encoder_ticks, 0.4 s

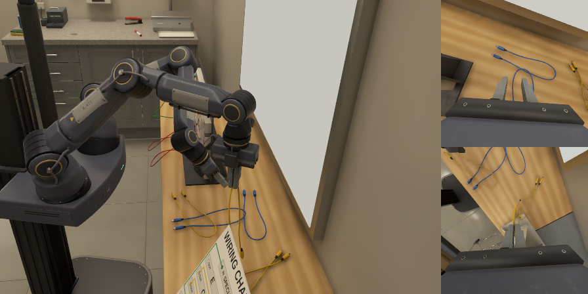R joints -30 58 -72 53 -144 -89 81, 603 -241 333, 0 0 -100, 98 -22 0, 3. L joints 3 64 36 104 67 -65 -54, 551 53 123, 59 16 -79, 40 -91 12, 30. Torso joints 582. Base. Camera 641 -1094 950, -8 86 -51, 99 11 4
1709,2705,1228,2652,404,1035,2975,3,2085,2772,2455,3227,2807,1311,1435,30,582,0,0,2048

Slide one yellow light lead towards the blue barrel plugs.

1709,2705,1228,2652,404,1035,2975,0,2085,2772,2455,3227,2807,1311,1435,30,582,0,0,2048
